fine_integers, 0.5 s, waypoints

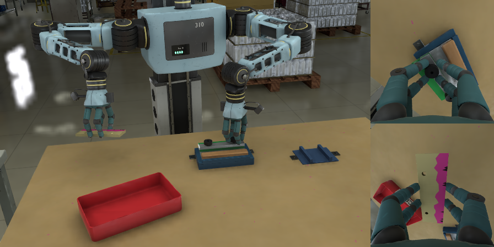R 333 -390 910, 23 -9 -97, -81 53 -24, 43, tips 18 -30 131, 19 30 131, -19 30 131, -19 -30 131. L 430 35 843, 1 0 -100, 70 -71 1, 13, tips 19 15 131, 19 -14 131, -19 -14 131, -19 14 131. Base. Camera 1438 -458 1412, -87 28 -42, 32 94 -5
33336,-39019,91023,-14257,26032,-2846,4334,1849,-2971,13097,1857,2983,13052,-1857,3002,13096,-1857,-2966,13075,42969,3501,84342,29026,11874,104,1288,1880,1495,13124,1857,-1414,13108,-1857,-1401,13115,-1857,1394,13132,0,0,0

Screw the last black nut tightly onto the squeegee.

33347,-39015,91048,-14258,26032,-2852,2894,1849,-1641,12847,1857,603,12269,-1857,629,12425,-1857,-705,12427,42872,3477,84376,16945,26365,132,1593,1880,1595,13123,1857,-1614,13108,-1857,-1701,13115,-1857,1694,13132,-4,2,1
